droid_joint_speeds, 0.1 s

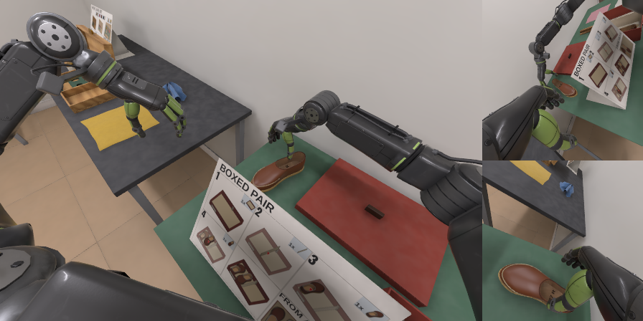R joints 77 17 -79 74 69 -61 13, 577 14 147, -6 -6 -100, 71 70 -9, 82, tips 15 -1 124, 21 95 126, 4 95 125, -13 96 122, -27 96 106. L joints 54 73 -28 110 112 -89 -33, 387 302 310, -1 0 -100, -34 94 0, 72, tips 15 -3 124, 21 -90 126, 4 -90 125, -12 -91 122, -27 -93 108. Torso joints 453. Base. Head 15 49. Camera 99 23 618, 62 17 -76, 26 -96 0

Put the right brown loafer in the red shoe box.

[-0.11, 0.05, -0.03, 0.06, -0.09, 0.09, 0.02, 0.15, 0.000, 0.000, 0.000, 0.000, 0.000, 0.000, 0.000, 0.000, 0.000, 0.000, 0.000, 0.000, 0.000, 0.000, 0.000, 0.00, 0.00, 0.00, 0.00, 0.00, 0.00, -0.01, 0.25, 0.000, 0.000, 0.000, 0.000, 0.000, 0.000, 0.000, 0.000, 0.000, 0.000, 0.000, 0.000, 0.000, 0.000, 0.000, 0.000, 0.000, 0.000, 0.00, 0.00, 0.00]
